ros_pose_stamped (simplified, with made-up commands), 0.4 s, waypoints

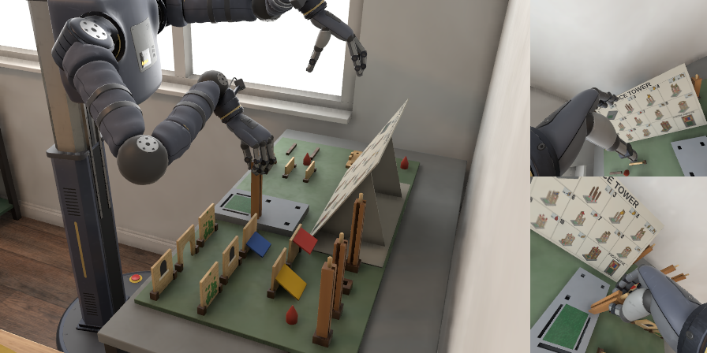R 445 -152 178, 3 1 -100, 97 -25 3, 17, tips 15 29 125, 21 61 126, 4 62 125, -12 55 122, -28 57 109. L 609 -46 401, 0 0 -100, -100 0 0, 96, tips 15 12 123, 21 -106 124, 4 -106 125, -13 -107 122, -28 -104 102. Base. Camera 648 -1292 784, -14 87 -48, 99 17 2
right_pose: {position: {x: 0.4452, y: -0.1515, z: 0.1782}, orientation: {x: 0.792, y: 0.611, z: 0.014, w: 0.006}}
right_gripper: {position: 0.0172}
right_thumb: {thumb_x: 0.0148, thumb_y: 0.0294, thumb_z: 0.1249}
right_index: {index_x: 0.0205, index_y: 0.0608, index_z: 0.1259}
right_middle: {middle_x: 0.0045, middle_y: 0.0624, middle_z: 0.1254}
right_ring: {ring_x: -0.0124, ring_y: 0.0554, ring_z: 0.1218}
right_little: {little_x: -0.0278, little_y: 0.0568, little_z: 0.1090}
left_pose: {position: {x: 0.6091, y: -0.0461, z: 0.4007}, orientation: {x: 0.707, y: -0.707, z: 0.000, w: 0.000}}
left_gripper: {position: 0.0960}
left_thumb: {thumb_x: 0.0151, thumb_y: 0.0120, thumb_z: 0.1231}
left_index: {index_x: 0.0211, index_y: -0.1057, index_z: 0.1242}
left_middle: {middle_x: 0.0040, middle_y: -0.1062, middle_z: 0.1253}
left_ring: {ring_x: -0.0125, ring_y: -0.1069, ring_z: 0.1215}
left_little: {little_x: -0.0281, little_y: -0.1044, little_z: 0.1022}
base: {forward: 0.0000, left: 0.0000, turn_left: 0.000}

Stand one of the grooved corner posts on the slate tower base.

right_pose: {position: {x: 0.4446, y: -0.1521, z: 0.1771}, orientation: {x: 0.792, y: 0.610, z: 0.013, w: 0.006}}
right_gripper: {position: 0.0256}
right_thumb: {thumb_x: 0.0147, thumb_y: 0.0244, thumb_z: 0.1250}
right_index: {index_x: 0.0205, index_y: 0.0657, index_z: 0.1261}
right_middle: {middle_x: 0.0044, middle_y: 0.0668, middle_z: 0.1256}
right_ring: {ring_x: -0.0124, ring_y: 0.0605, ring_z: 0.1218}
right_little: {little_x: -0.0279, little_y: 0.0620, little_z: 0.1090}
left_pose: {position: {x: 0.6091, y: -0.0464, z: 0.4010}, orientation: {x: 0.707, y: -0.707, z: 0.000, w: 0.000}}
